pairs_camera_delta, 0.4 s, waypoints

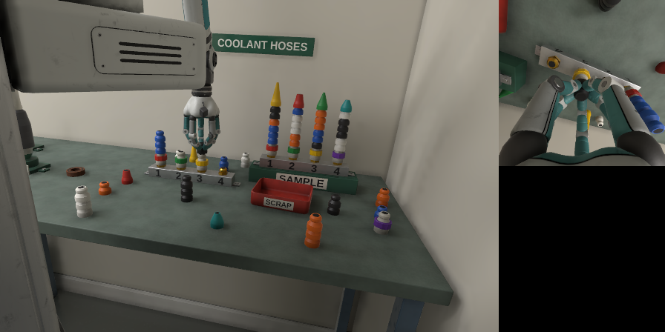R -147 -66 919, -5 94 33, -74 -26 62, 17, tips 0 -15 146, 14 -4 146, 9 13 146, -11 15 146, -17 -6 146. Base. Camera 1231, 6 -94 -33

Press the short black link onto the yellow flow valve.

position x=-2 y=+17 z=+5 rotation rx=-0.1 ry=+0.0 rz=+0.0 grip=+21 thumb thumb_x=+0 thumb_y=+36 thumb_z=-31 index index_x=-41 index_y=+14 index_z=-43 middle middle_x=-27 middle_y=-39 middle_z=-48 ring ring_x=+27 ring_y=-40 ring_z=-49 little little_x=+45 little_y=+15 little_z=-46 | base forward=+0 left=+0 turn_left=+0.0
